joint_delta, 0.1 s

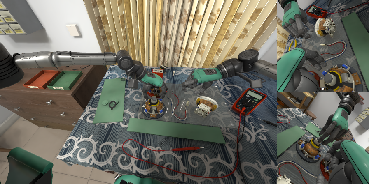R joints 89 38 -84 70 139 -73 -86, 543 -75 106, -9 33 -94, -26 90 34, 22, tips 17 21 106, 17 73 108, 6 44 74, -10 40 66, -22 39 59. L joints 110 54 -107 113 98 -41 -10, 484 75 102, -1 -2 -100, -42 91 -2, 50, tips 15 -14 124, 24 -79 125, 6 -80 125, -10 -39 64, -21 -38 58. Torso joints 181. Base. Head 18 36. Camera 171 27 474, 63 25 -73, 30 -95 -6

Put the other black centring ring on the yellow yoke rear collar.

R501501500501500500501501t500500500i500501500m500500500l500500499 L521500492504514496501500t500500500i500500500m500500500r500499501l500500500 B500500500
